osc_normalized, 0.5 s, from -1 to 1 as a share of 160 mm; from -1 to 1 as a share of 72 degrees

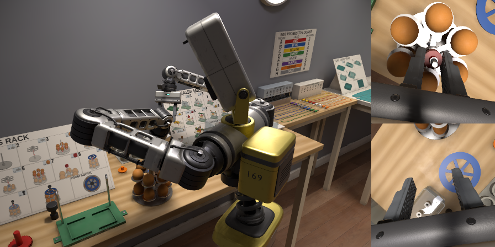R 441 -135 1124, -24 40 -88, 86 50 0, 51. L 361 61 1034, 31 0 -95, -1 -100 0, 22. Base. Camera -304 738 1617, 54 -73 -41, -80 -59 0

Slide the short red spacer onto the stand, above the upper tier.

[0.000, 0.000, 0.000, 0.000, 0.000, 0.000, 0.08, -0.001, 0.000, -0.079, 0.000, 0.000, 0.000, 0.27, 0.000, 0.000, 0.000]
